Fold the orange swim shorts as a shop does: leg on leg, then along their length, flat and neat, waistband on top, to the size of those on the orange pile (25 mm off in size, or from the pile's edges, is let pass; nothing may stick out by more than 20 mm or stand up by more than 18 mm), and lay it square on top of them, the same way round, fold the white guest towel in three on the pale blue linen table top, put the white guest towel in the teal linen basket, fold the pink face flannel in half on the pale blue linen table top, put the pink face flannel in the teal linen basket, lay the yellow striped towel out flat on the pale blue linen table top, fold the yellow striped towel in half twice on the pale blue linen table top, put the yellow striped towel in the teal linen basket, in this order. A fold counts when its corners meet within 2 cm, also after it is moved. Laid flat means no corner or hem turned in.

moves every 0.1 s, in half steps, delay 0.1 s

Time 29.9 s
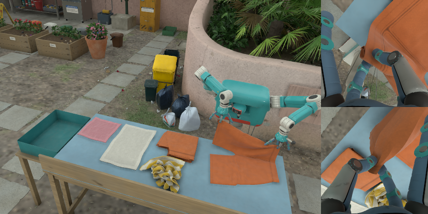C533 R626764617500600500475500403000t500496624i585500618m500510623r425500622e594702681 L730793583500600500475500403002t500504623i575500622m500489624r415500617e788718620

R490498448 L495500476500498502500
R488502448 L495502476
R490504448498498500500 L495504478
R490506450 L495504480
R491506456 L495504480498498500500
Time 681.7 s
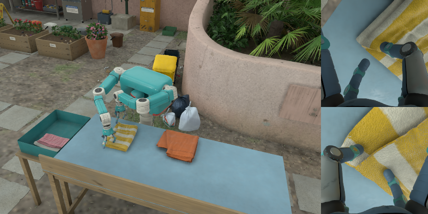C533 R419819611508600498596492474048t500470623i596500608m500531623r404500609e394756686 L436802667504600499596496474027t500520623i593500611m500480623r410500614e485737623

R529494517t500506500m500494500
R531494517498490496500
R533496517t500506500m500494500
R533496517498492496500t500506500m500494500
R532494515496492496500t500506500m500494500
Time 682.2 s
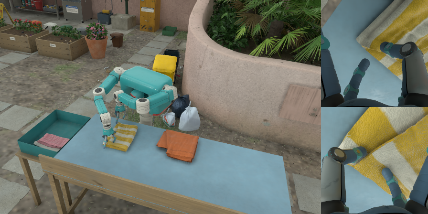C533 R420819611509600497596491474037t500475624i596500608m500526624r404500609e394756686 L436802667504600499596496474027t500520623i593500611m500480623r410500614e485737623

R531494517496490494500t500506500m500494500
R531494517498490494500t500506499m500494499
R531494517498492494500t500506499m500494499
R532494515498492494500t500506500m500494500
R530494515496492492500t500505500m500495500
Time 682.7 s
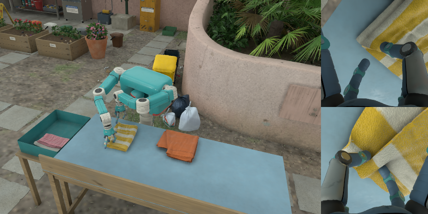C533 R422819610512599496596487474020t500484623i596500608m500518623r404500609e394756686 L436802667504600499596496474027t500520623i593500611m500480623r410500614e485737623

R531494517496490490500t500505500m500495500
R529494517496490490500t500506500m500494500
R530494515496492490500t500506499m500494499
R530492515496492490500t500507499m500492499
R529492517496492492500t500505499m500492499
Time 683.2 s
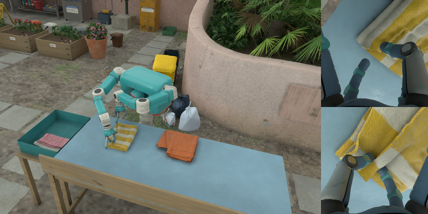C533 R424819610519598494595480474010t500490624i596500608m500513625r404500609e393758687 L436802667504600499596496474027t500520623i593500611m500480623r410500614e485737623

Rt500508496m500489495e541496483
Rt500518489i496500503m500475484r502500502
Rt500526482i495500504m500465473r505500504
Rt500527481i495500504m500464471r507500505
Ri495500504r505500504
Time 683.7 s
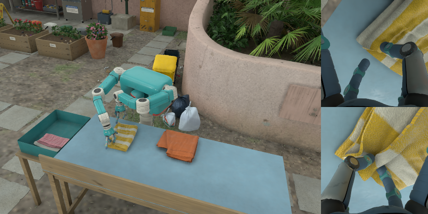C533 R424819610522597493594477474005t500492624i593500611m500510624r406500610e392757687 L436803667504600499596496474027t500520623i593500611m500480623r410500614e485737623

Ri495500504r505500504
Ri494500504r506500504
Ri494500504
Ri494500504r505500503
Ri494500503r505500503
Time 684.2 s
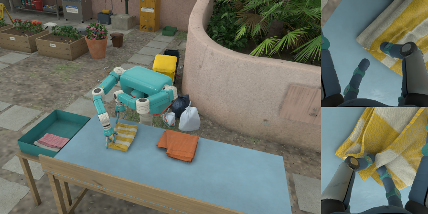C533 R424819610522597493594477474005t500492624i586500616m500510624r415500617e392757687 L436802667504600499596496474027t500520623i593500611m500480623r410500614e485737623

R523490519i494500503r506500503
R523488519i494500503r504500502
R523484517r503500501
R525484517i496500502r503500501
R523484519r503500501
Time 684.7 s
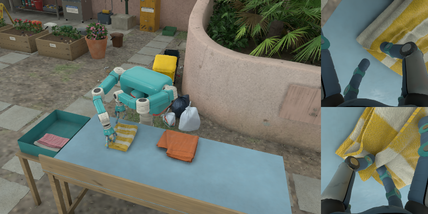C533 R424817610522597493594477475005t500492624i578500621m500510624r422500621e391757687 L436802667504600499596496474027t500520623i593500611m500480623r410500614e485737623

R521486519
R517486519
R515486520
R515488518
R515490518
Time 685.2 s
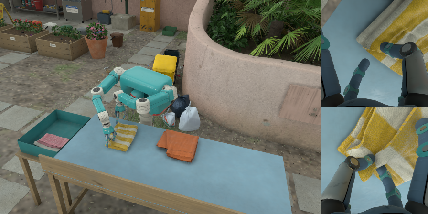C533 R423815610522597493594477475005t500492624i575500622m500510624r424500621e390755688 L436802667504600499596496474027t500520623i593500611m500480623r410500614e485737623

hold
hold
R523494517
hold
R521494517
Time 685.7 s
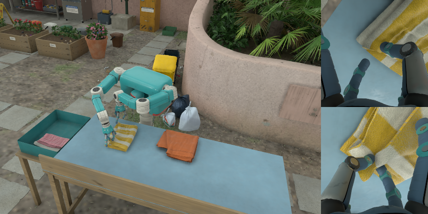C533 R422814610522597493594477475005t500492624i575500622m500510624r424500621e389755688 L436802667504600499596496474027t500520623i593500611m500480623r410500614e485737623

R519496517
R517496517
R515496518
R513496520
R513496520
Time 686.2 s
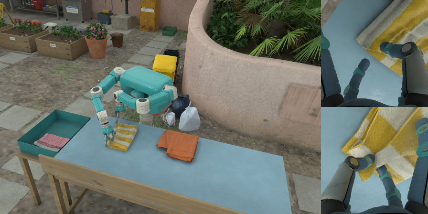C533 R421814610522597493594477475005t500492624i575500622m500510624r424500621e389755688 L436802667504600499596496474027t500520623i593500611m500480623r410500614e485737623

R513496518
R513496518
R513496518
hold
hold
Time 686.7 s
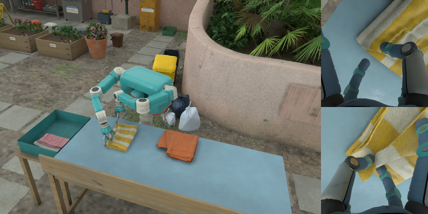C533 R419815611522597493594477475004t500492624i575500622m500510624r424500621e387756689 L436802667504600499596496474027t500520623i593500611m500480623r410500614e485737623

hold
Rt500523484i502500499m500468475r498500500
Rt500508492i510500495m500484488r491500496
Rt500491498i515500491m500505497r484500490
Rt500486499i514500491m500513499r485500490
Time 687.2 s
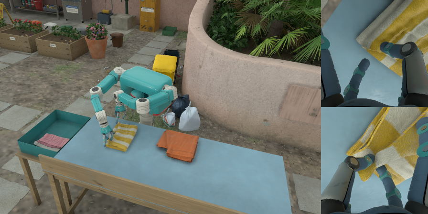C533 R419815611522597493594477475005t500492624i578500621m500510624r421500620e387756689 L436802667504600499596496474027t500520623i593500611m500480623r410500614e485737623

Rt500486500i511500492m500514500r488500491
Ri507500495m500512501r493500494
Rt500497500i505500496m500504500
hold
Rt500501500m500499500
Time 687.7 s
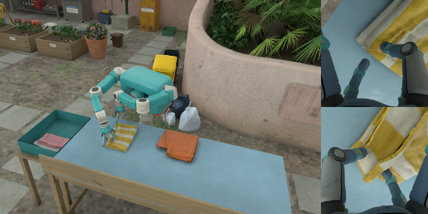C533 R419815611522597493594477475035t500476623i595500610m500524623r405500609e387756689 L436802667504600499596496474027t500520623i593500611m500480623r410500614e485737623

R518494515i501500499
R515492518
R513490518498494500500
R509490520500494502500
R503490520500492504500
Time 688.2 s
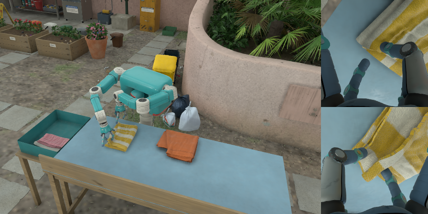C533 R418814611522597493594477475033t500477623i596500608m500523623r404500608e386755689 L436802667504600499596496474027t500520623i593500611m500480623r410500614e485737623

R501488520
R501486520498492502500
R503486520500494504500
R505484520500494504500
R503484520
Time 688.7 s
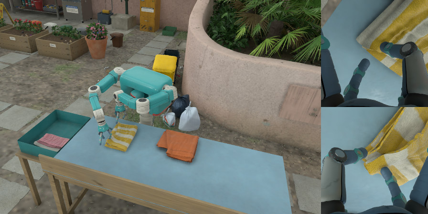C533 R413812613518598494595481474033t500477623i596500608m500523623r404500608e384754691 L436803667504600499596496474027t500520623i593500611m500480623r410500614e485737623

R503484520500494502500
R503484518500494504500
R505482518500492504500
R505480520500492504500
R505478520500494504500
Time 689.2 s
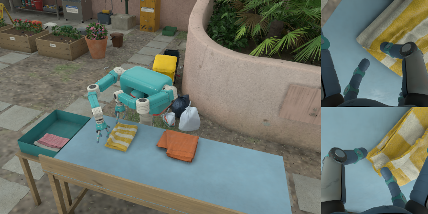C533 R408808614515599495595485474033t500477623i596500608m500523623r404500608e382751692 L436803667504600499596496474027t500520623i593500611m500480623r410500614e485737623

R505480518
R509486516498494502500
R512490514
hold
R514498514500494500500
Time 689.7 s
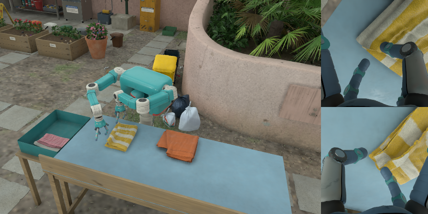C533 R406804615512599495596487474033t500477623i596500608m500523623r404500608e380749693 L436802667504600499596496474027t500520623i593500611m500480623r410500614e485737623

hold
hold
hold
R510498514498500500500 L508500500500504500500
R505498516498506498500 L516500495498508500500
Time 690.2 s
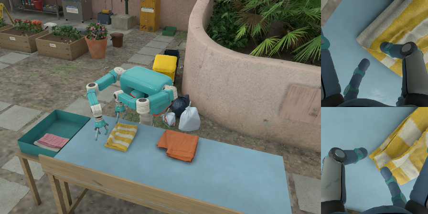C533 R406804615512599496596487474033t500477623i596500608m500523623r404500608e380749693 L436802667504600499596496474027t500520623i593500611m500480623r410500614e485737623

R499500518498512498500 L524502491496512498500
R495500520496516498500 L530502487496516498500
R489498524496520498500 L535502479496522498500
R485498526496524498500e500504502 L539502473494524496500
R485500530494528498500e494502504 L539500471494524496500
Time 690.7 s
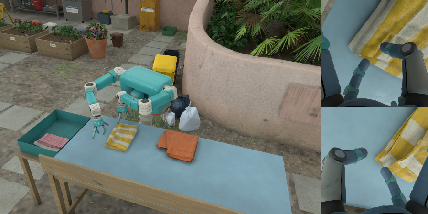C533 R402804618512599492590486460033t500477623i596500608m500523623r404500608e374749697 L443802663504600496592495461027t500520623i593500611m500480623r410500614e490736619

R485500532494528498500 L537500469494526496500
R487502534496528498500 L535502465494526496500
R489502534496530496500 L533502463494526496500
R491502536496530496500 L531502461494526496500e557496470
R493502540496530498500 L529502459494526496500
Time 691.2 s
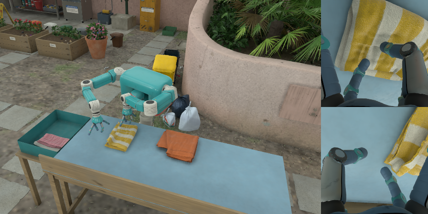C533 R398804625511598484576481438033t500477623i596500608m500523623r404500608e365749705 L454803653506599489580489441027t500520623i593500611m500480623r410500614e500734613

R497502540496530498500 L523500457494526498500
R501504540496530498500 L521502457494526498500
R503502540496528498500 L517502457494526496500
R507502542496528498500 L513502456494526496500
R511504544496530496500 L511504456494526498500
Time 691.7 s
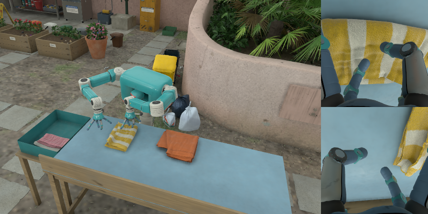C533 R397805634507597477556477420033t500477623i596500608m500523623r404500608e358750714 L460803640505598483562483423027t500520623i593500611m500480623r410500614e511731609

R515504542496530496500 L507504456494526498500
R519504541496530498500 L503504458492526496500
R523506541496530498500 L499504458492524496500
R525506539496530498500 L495504460494524498500
R529504537496530498500 L493506460494526498500
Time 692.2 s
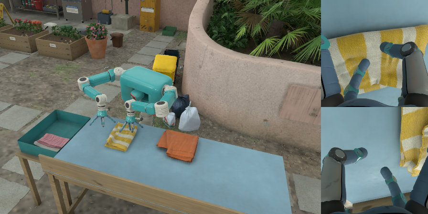C533 R402806645502596472531472409033t500477623i596500608m500523623r404500608e355751720 L462804626503597476541477412027t500520623i593500611m500480623r410500614e519730606

R533506535496528498500 L491506462494526496500
R535508535496528496500 L487504464494526496500
R539508533496530496500 L483506467494526498500
R541506529496530498500 L481508469494526498500
R545506527496530498500 L479508471494526498500
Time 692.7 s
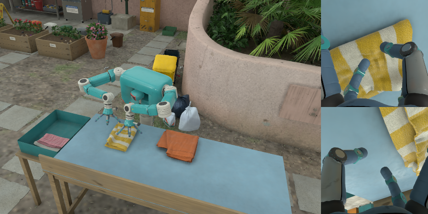C533 R411807653496595468504468405033t500477623i596500608m500523623r404500608e356755718 L459805615499596471518472406027t500520623i593500611m500480623r410500614e522730606

R547508525496530498500e533518457 L477508475494526496500e494510502
R547510521496530498500 L475508479494526496500
R549508516496530498500 L473508481494526498500
R548510514496528498500 L475510483494526498500
R548510512496526498500 L476510487494524498500
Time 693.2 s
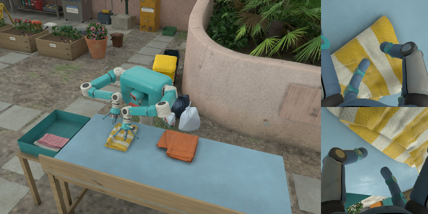C533 R423808658489593466478464409033t500477623i596500608m500523623r404500608e364760709 L453807606494594467494467406027t500520623i593500611m500480623r410500614e521731606

R544508509496524498500 L476510493494522498500
R536508505496522498500 L480508497494518498500
R528508505498516498500 L486506498496514498500
R522506505498512498500 L488506500498510498500
R512506504 L492508504
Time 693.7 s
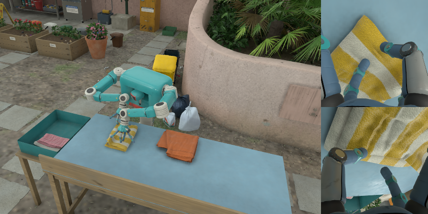C533 R433810659483592466459462417033t500477623i596500608m500523623r404500608e374765700 L447809603490593464475463411027t500520623i593500611m500480623r410500614e518732606

R504510504500502500500 L498510506500502500500
R500514504 L500512506
R500518504 L500516506
R502518502 L500518506
R500518502 L500518506
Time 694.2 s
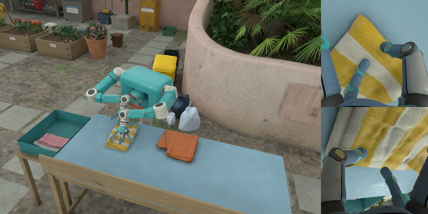C533 R435813659482592466456461419033t500477623i596500608m500523623r404500608e376768700 L446812603489593464473462411027t500520623i593500611m500480623r410500614e517734606

R500518504 L500518506
R500518504 L500516506
R502516504 L502514506
R502512504 L502512506
R500506504
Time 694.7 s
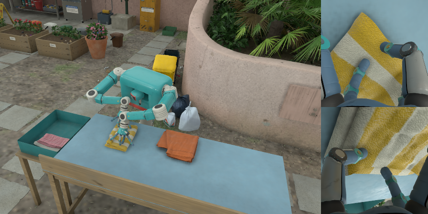C533 R435817659482592466456461419033t500477623i596500608m500523623r404500608e376770701 L446816603489593464473462411027t500520623i593500611m500480623r410500614e516737606

Rt500500501
hold
Lm500499500
Rt500499501
L500502504
R500504502 L500504504
R496504500t500498500 L504504504m500499501
R490504498 L510504506
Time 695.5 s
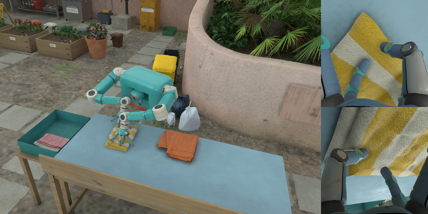C533 R435818659482592466456461419032t500478623i596500608m500523623r404500608e376770701 L446817603489593464473462411027t500520623i593500611m500480623r410500614e516737606

R482502497500498500500 L516502505
R476502493500496500500 L518502505
R474502491 L520502505r495500496
R474504489500498500500e486486506 L520502507r496500497
R476504487500496500500 L520502509
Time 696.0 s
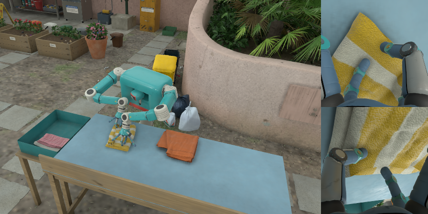C533 R430818656483592466457462418033t500477623i596500608m500523623r404500608e372769703 L450817603489593464473462411026t500520623i593500611m500481623r409500613e520737605

R474502487 L520502509m500498500r497500497
R476502485498496502500 L518502509r497500497
R476502485 L518502511
R477502483500496500500 L518502513
R479502483 L516502513m500498501
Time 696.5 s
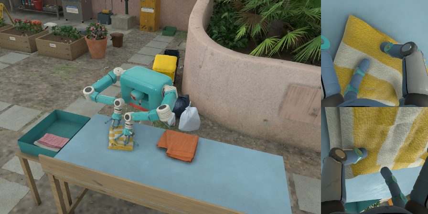C533 R423818651484592465460461417033t500477623i596500608m500523623r404500608e368766706 L456817604489593464473462411027t500520623i593500611m500480623r407500611e524737605

R484502487500498500500 L512502512
R488504492 L508502510
R494502498t500500501
R498502502
hold
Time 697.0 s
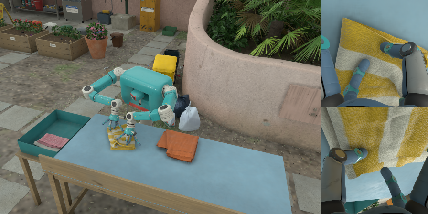C533 R419818647485592465462462416033t500477623i596500608m500523623r404500608e366765708 L459817606489593464473462411027t500520623i593500611m500480623r407500611e526736604

hold
hold
R496504500500498500500 L502502506
R492504494t500500499 L506502508
R488502488498498500500 L508502512
R488502484498498500500 L510502514
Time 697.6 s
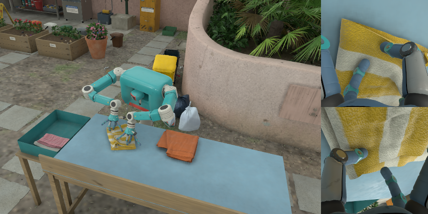C533 R418818646485592465462462416033t500477623i596500608m500523623r404500608e366764708 L459817606489593464473462411027t500520623i593500611m500480623r407500611e526736604

R485502480500496500500 L511502516
R483502479 L512502516
R483502477498496500500t500500501 L511502518
R483502477 L511502520
R485502474500498500500 L509502520
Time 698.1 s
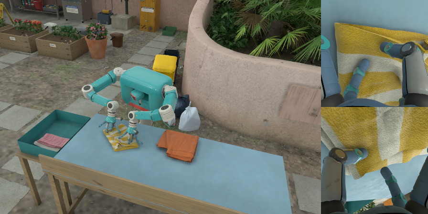C533 R413818639486592464465461415033t500477623i596500608m500523623r404500608e365763708 L462817609489593464473462411027t500520623i593500611m500480623r407500611e528736604

R485502472500496500500 L509502520
R487500472e519496477 L507502520m500498501e500504500
R489500472500498502500t500499500e523494473 L505502520
R491502472500496500500e525498473 L505502520
R491502472 L505502520
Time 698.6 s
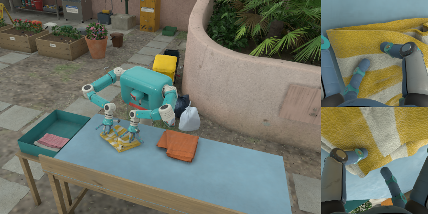C533 R410818631487592464467462414033t500477623i596500608m500523623r404500608e366761706 L464817613489593464473462411026t500520623i593500611m500480623r407500611e527736604

R491502472498496500500 L503502522
R493502472 L501502524
R495502472500496500500 L499502522
R495500470 L499502522500500498500
R497500470498498500500 L497502522
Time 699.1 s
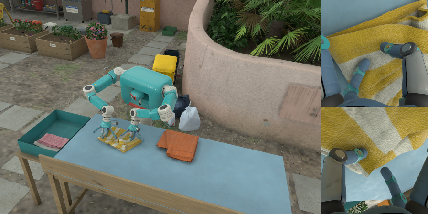C533 R407818622488592464470462412033t500477623i596500608m500523623r404500608e369761703 L465817618489593464473462411026t500520623i593500611m500481623r407500611e525736604

R499502472498496500500 L497502522
R499502476 L497502520m500497502
R501500478500498500500 L497502518
R501500484500498500500 L496502514
R502502490 L496502512m500497501
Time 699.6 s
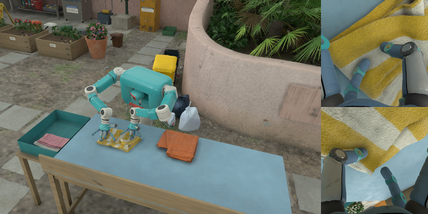C533 R407817614489592463472462412033t500477623i596500608m500523623r404500608e374760699 L464817622489593464473462411026t500520623i593500611m500481624r407500611e522737605

R500502496t500501500
hold
L498502506
Lm500496500
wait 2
Rt500499500
L500504506
R498504504
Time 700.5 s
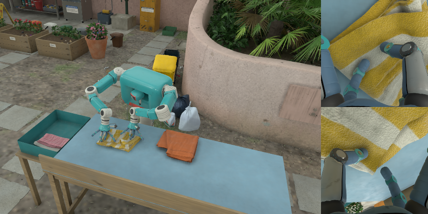C533 R407817612489592463473462412032t500478623i596500608m500523623r404500608e375760698 L463817622489593464473462411027t500520623i594500611m500480623r407500611e521737605

hold
R500502506
hold
R500498506 L500498506m500497502
R500490504502500500500 L500490506502500500500
R500482504t500499501 L498480506
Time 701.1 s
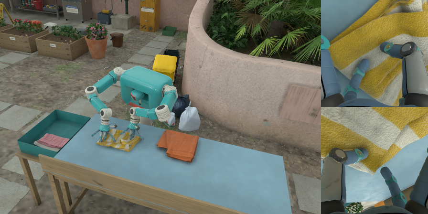C533 R407818612489592463473462412032t500478623i596500608m500523623r404500608e375760698 L463817622489593464473462411027t500520623i594500611m500480623r407500611e521737605

R502476506504498498500 L498472506504500498500m500499501
R500474506506498498500 L498468504508500498500m500501500
R500476506508500498500 L496470498510500498500m500502499
R502478508510500498500 L494470492512500496500m500502499
R500480512512500496500t500501499 L489470484512500496500
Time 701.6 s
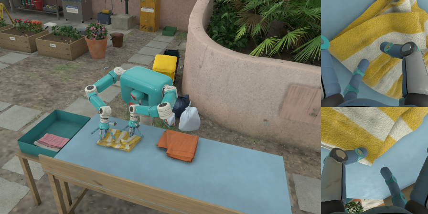C533 R407812612490594468472466410033t500476624i596500608m500523623r404500608e376757697 L463810622490595469472468409029t500520623i594500611m500478624r407500611e524732605

R498482514512500496500 L487472478512500496500
R498484514512500496500 L485476472514500496500
R498486512512500496500 L485482472514500496500
R496488510512500496500 L487488472512500498500
R494488510512500498500 L489492472510500498500
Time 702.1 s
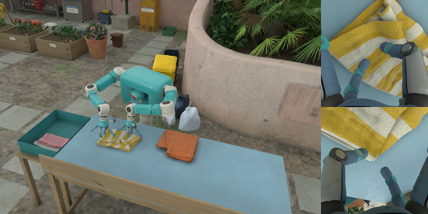C533 R406807615494598479471478407032t500478623i596500608m500523623r404500608e377753695 L460804615494598481471481406028t500520623i594500611m500479624r407500611e528728605

R494490510512500498500 L489494472510500496500
R494490510512498496500 L489494472510500496500
R492490510512498496500 L489496472510500498500
R496492510510498496500 L489498474508500498500
R500494512506496498500 L493500480506500498500
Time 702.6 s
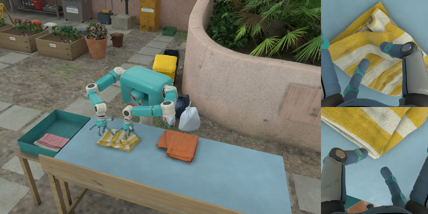C533 R404804616497599490471490405032t500478623i596500608m500523623r404500608e379751693 L457802606497600492471491405028t500520623i594500611m500479624r407500611e529729605

R504496512504496498500 L496500490
R506498510
hold
hold
hold
hold
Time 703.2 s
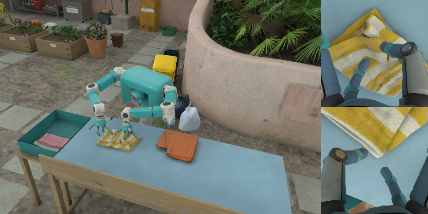C533 R403803616499600494471494405032t500478623i596500608m500523623r404500608e380751693 L457802603498600494471494405028t500520623i594500611m500479624r407500611e529730605

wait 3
R506498512498498500500 L496500506 B500500501
R504498514 L496500508 B501500503
R505500516 L494498510 B502500508
R505500518500500500500 L494500512500502500500e484512501 B503500513
R503500520 L496500514 B505500520
R497500520500502500500 L494502514500502500500 B506501524
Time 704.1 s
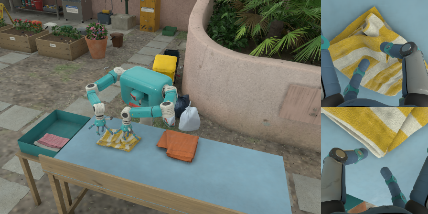C533 R403803617498600494471494405032t500478623i596500608m500523623r404500608e378751693 L456801603498600494471494404028t500520623i594500611m500479624r407500611e528729605

R489502522500504498500e514496490 L489502516500504498500 B506501526
R487500528500506500500e508498496 L485500520500506498500 B507502527
R485498532498506500500 L483498523500506500500 B507503528
R483502535500508500500 L479500521500506500500 B506503529
R477502535500508500500 L475502521500508500500 B505504527
